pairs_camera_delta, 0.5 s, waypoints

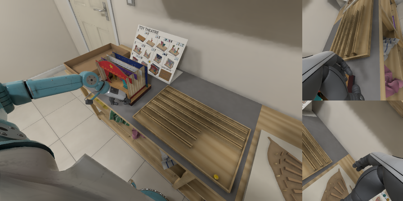R 447 136 216, 0 65 76, 47 -67 58, 96, tips 15 -12 123, 21 106 124, 4 106 125. L -167 22 676, -3 53 85, -100 3 -6, 15, tips 18 -26 107, 17 -69 108, 7 -43 74. Base. Head 28 49. Camera 1326, 0 -65 -76

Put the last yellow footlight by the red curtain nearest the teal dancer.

L: position x=+150 y=+95 z=-74 rotation rx=-4.2 ry=+9.3 rz=+12.2 grip=+1 thumb thumb_x=+0 thumb_y=+1 thumb_z=+1 index index_x=+0 index_y=+0 index_z=+0 middle middle_x=+0 middle_y=+0 middle_z=+0 | base forward=+0 left=+0 turn_left=+0.0
